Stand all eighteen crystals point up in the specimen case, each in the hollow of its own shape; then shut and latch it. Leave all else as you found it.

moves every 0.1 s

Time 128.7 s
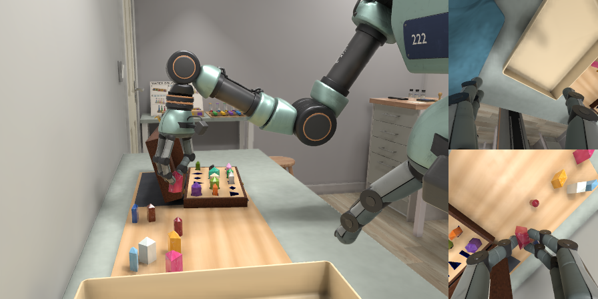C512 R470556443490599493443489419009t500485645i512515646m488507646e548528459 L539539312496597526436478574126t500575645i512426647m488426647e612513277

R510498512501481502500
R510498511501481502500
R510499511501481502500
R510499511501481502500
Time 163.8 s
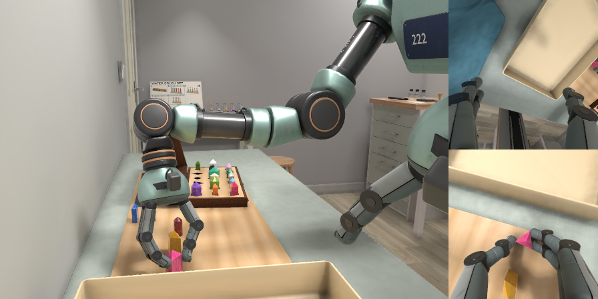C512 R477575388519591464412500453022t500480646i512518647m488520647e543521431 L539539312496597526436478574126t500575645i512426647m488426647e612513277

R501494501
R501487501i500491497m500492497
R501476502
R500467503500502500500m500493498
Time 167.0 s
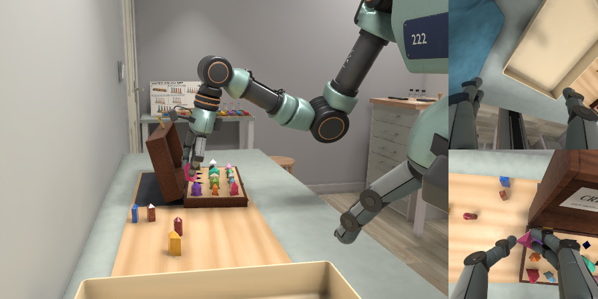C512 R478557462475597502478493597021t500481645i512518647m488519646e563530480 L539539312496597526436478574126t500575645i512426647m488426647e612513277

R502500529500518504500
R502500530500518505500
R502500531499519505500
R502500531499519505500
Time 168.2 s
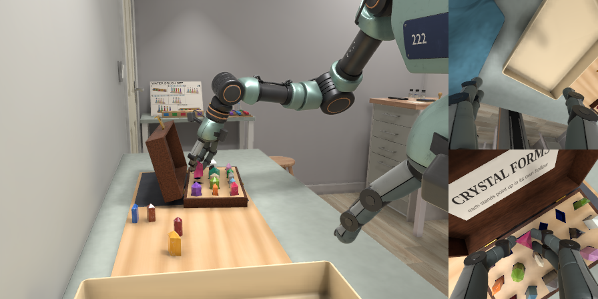C512 R478565495464591518545500589021t500481645i512518647m488519646e575515509 L539539313496597526436478574126t500575645i512426647m488426647e612513277

R502507501
hold
R501499500
hold
R501499500500501500500
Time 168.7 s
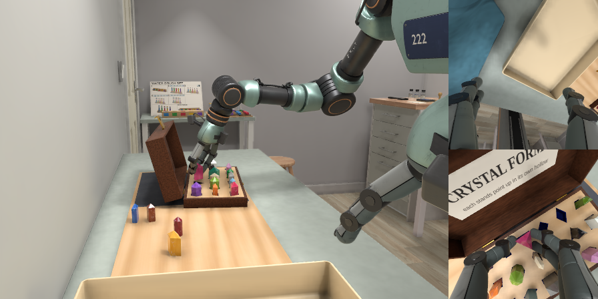C512 R479566495463591519544500590021t500481645i512518647m488519646e576516508 L539539313496597526436478574126t500575645i512426647m488426647e612513277

R501503499500503500500
R500507499501504500500
R500508499501503500500
R500508499
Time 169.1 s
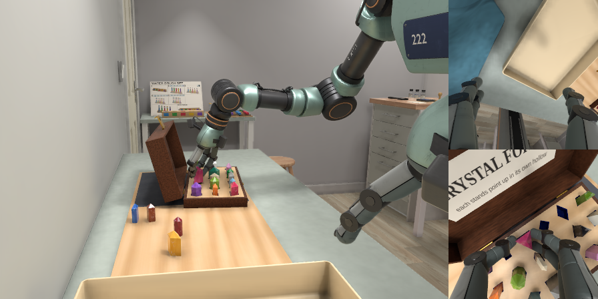C512 R478569495465591521548499588021t500481645i512518647m488519646e576519505 L539539313496597526436478574126t500575645i512426647m488426647e612513277

R501508500
R501508500
R501505500
hold
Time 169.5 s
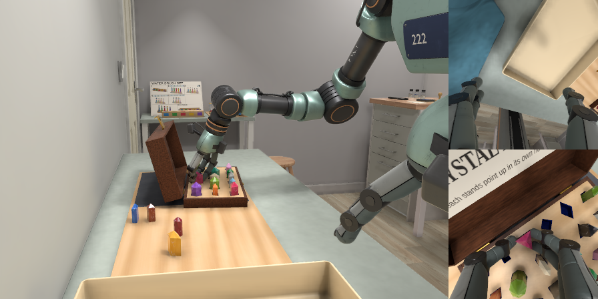C512 R478573495465591521549499587021t500481645i512518647m488519646e576521503 L539539313496597526436478574126t500575645i512426647m488426647e612513277

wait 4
R501498499
hold
hold
R501499500
hold
Rt500505499i500495499m500496499
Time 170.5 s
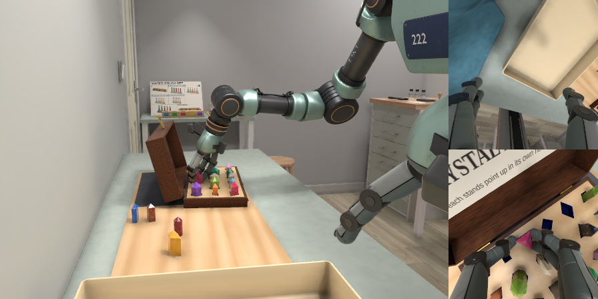C512 R478572495465591521549499587021t500481645i512518647m488519646e576521503 L539539313496597526436478574126t500575645i512426647m488426647e612513277

R501500500t500499500i500499500m500499500
Rt500499500i500502500m500502500
R501499500t500498500i500503500m500503500
R501495500t500497500i500504500m500504500
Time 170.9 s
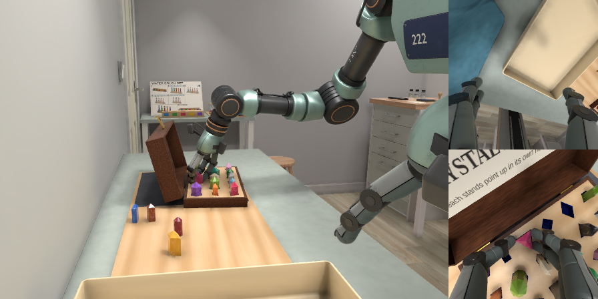C512 R478572495464591521548499587025t500479646i512520647m488521646e576521502 L539539313496597526436478574126t500575645i512426647m488426647e612513277

R501490500t500493500i500507500m500506500
R501483499t500495500i500505500m500504500
R501475497501499499500
R501475491501497498500
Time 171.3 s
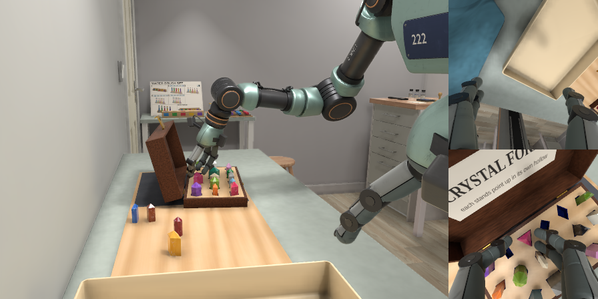C512 R478566494465591521548498588036t500473646i512526647m488526647e575519505 L539539313496597526436478574126t500575645i512426647m488426647e612513277

R500481481502495497500
R500488469503491495500
R499492458504487493500
R499494451504485492500
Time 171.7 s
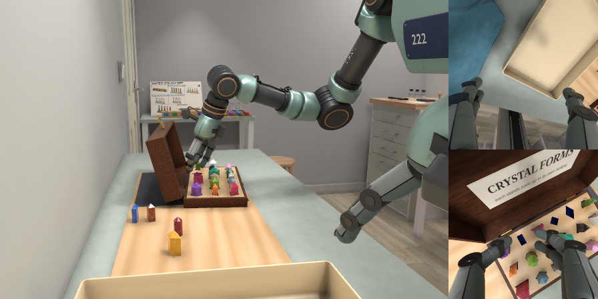C512 R478560482468593521536492593036t500473646i512526647m488526647e570526493 L539539313496597525436478574126t500575645i512426647m488426647e612513277

R499495448504484491500
R498496451504483491500
R497497453504483491500
R494497458504483491500
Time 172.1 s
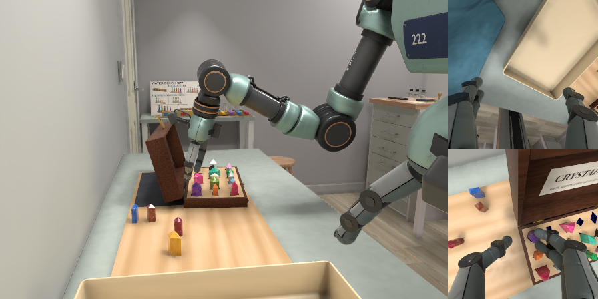C512 R477559461476595519511483598036t500473646i512526647m488526647e563534466 L539539312496597526436478574126t500575645i512426647m488426647e612513277

R489498463503482491500
R484500471502482491500
R479502478501483491500
R475503484500483491500
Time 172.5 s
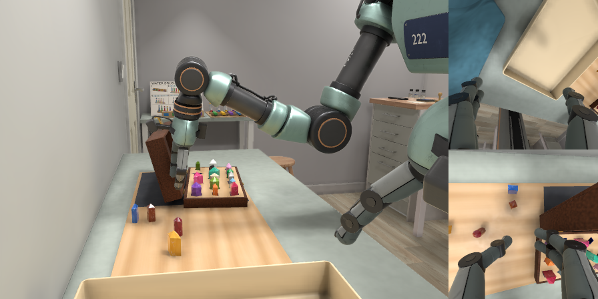C512 R470559447485597518483480597036t500473646i512526647m488526647e553531450 L539539312496597526436478574126t500575645i512426647m488426647e612513277

R471504490499483492500
R472507495499484493500
R476511499499487494500
R483513501498491496500
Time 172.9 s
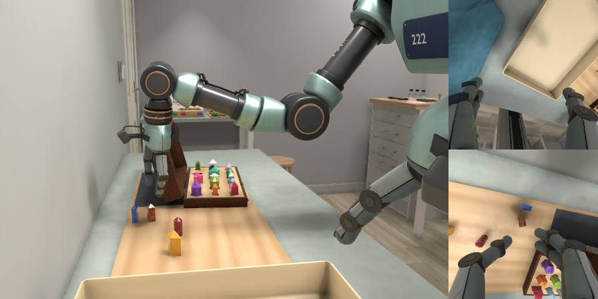C512 R459563444493599514460484590036t500473646i512526647m488526647e540523448 L539539312496597526436478574126t500575645i512426647m488426647e612513277

R491512501499495499500
R498509501500498500500
hold
R501500501
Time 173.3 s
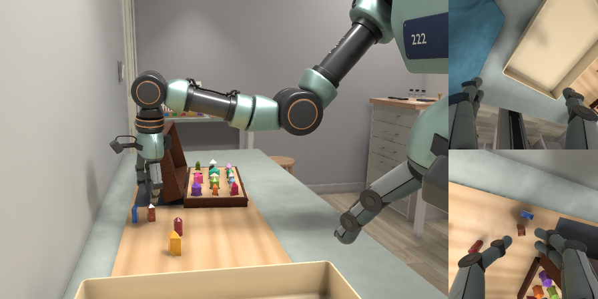C512 R456567444494599513455485588036t500473646i512526647m488526647e538521448 L539539312496597526436478574126t500575645i512426647m488426647e612512277

hold
hold
hold
R501503501499500500500t500505499i500494499m500496500
R501508501t500506499m500495500
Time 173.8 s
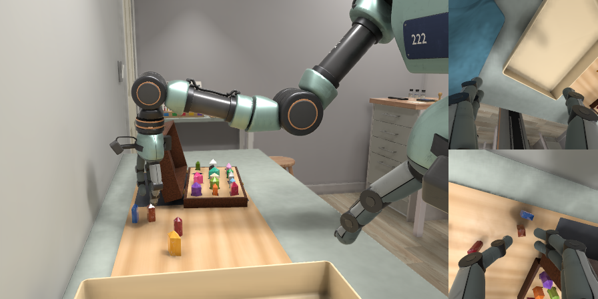C512 R456567444494599513455486588034t500474646i512525647m488525647e538521449 L539539312496597526436478574126t500575645i512426647m488426647e612512277

R500515501t500506500i500494500m500495500
R500519500t500501500i500499500m500499500
R501516500t500504499i500497499m500497499
R501510501t500501500i500499500m500498500
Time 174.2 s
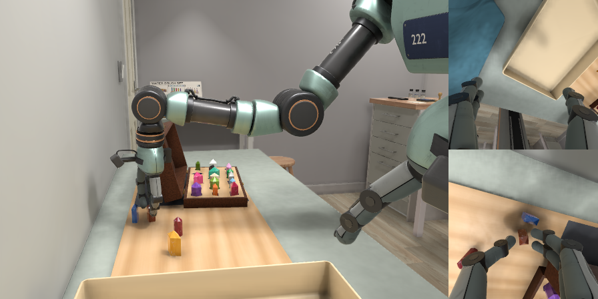C512 R456575444494599512455486588023t500480645i512520646m488521646e538522449 L539539312496597526436478574126t500575645i512426647m488426647e612513277

R501505501t500503499i500497499
Rt500506498i500495499m500496499
Rt500499500i500500501m500499500
Ri500502501
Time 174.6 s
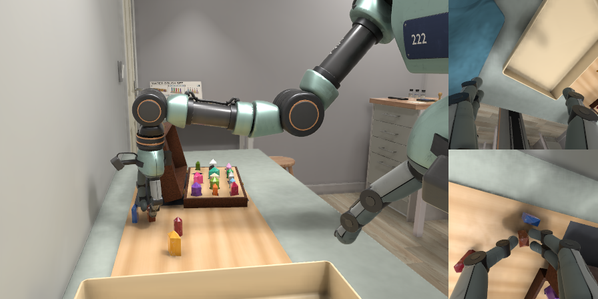C512 R456576444494599512455486588019t500482644i512517646m488518646e538522449 L539539312496597526436478574126t500575645i512426647m488426647e612512277

Rt500501502i500498501m500498501
Ri500495500m500496501
Rt500504500m500495500
Rt500505500i500494500m500494500
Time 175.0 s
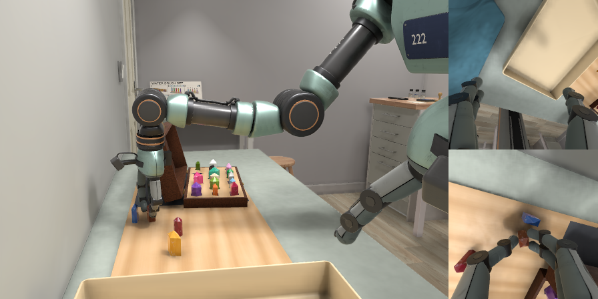C512 R456576444494599512455486588013t500484646i512514647m488515647e538522449 L539539312496597526436478574126t500575645i512426647m488426647e612512277

Rt500505500i500495500m500494500
Rt500501500i500499500m500499500
Rt500504498i500497498m500497498
Rt500508496i500494497m500494497
